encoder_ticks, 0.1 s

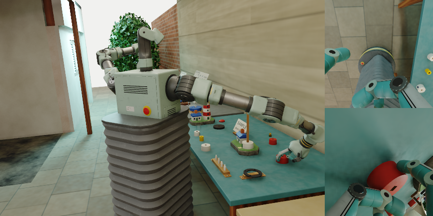R joints 49 68 -83 42 -60 85 37, 412 -563 14, 22 57 -79, 29 73 62, 55, tips 0 27 106, 35 19 148, -35 19 148. L joints 133 56 -121 89 -108 119 -29, 474 400 387, -1 0 -100, 96 -28 -1, 77, tips 0 -26 106, 49 -27 147, -49 -28 146. Torso joints 416. Base. Camera -974 -830 643, 78 58 -23, 59 -81 -7
2611,2827,1104,2522,1362,3019,2474,55,0,27,106,35,19,148,-35,19,148,3559,2688,674,3065,817,3405,1721,77,0,-26,106,49,-27,147,-49,-28,146,416,0,0,2048

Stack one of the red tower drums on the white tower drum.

2609,2827,1104,2522,1363,3018,2473,39,0,27,107,22,13,147,-21,13,146,3558,2687,675,3064,818,3405,1721,76,0,-26,104,49,-27,147,-49,-28,146,416,0,0,2048
